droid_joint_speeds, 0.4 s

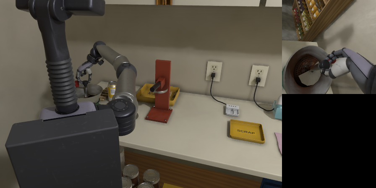R joints 101 24 89 44 -52 -83 -64, 611 -74 190, 0 0 -100, 9 100 0, 25, tips 12 20 104, 20 58 105, 5 57 105, -9 35 47. Torso joints 746. Base. Camera -572 -48 671, 86 -25 -44, -28 -96 -2

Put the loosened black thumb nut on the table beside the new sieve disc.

[0.06, 0.04, -0.01, 0.07, 0.00, 0.03, 0.14, 0.88, -0.003, -0.004, 0.002, 0.001, 0.003, 0.002, 0.002, 0.002, 0.002, 0.000, 0.003, -0.002, 0.000, 0.000, 0.000, 0.000]
